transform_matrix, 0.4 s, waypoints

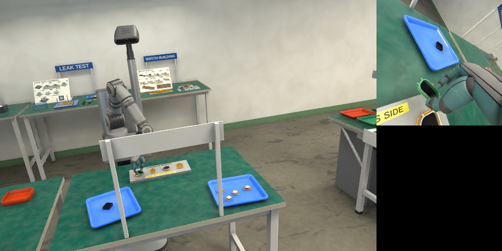R 431 94 62, 3 -1 -100, 58 -81 3, 13, tips 13 20 104, 13 54 105, 6 37 53. Base. Camera 1790 105 777, -92 19 -34, 23 97 -9
matrix: 0.811 0.584 0.028 0.431 0.585 -0.811 -0.015 0.094 0.014 0.028 -0.999 0.062; gripper: 0.013; thumb: 0.013 0.020 0.104; index: 0.013 0.054 0.105; middle: 0.006 0.037 0.053
base: 0.000 0.000 0.000

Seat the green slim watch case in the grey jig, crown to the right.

matrix: 0.999 0.046 0.000 0.370 0.046 -0.999 -0.024 0.165 -0.001 0.024 -1.000 0.045; gripper: 0.000; thumb: 0.014 0.031 0.101; index: 0.015 0.042 0.102; middle: 0.006 0.038 0.053
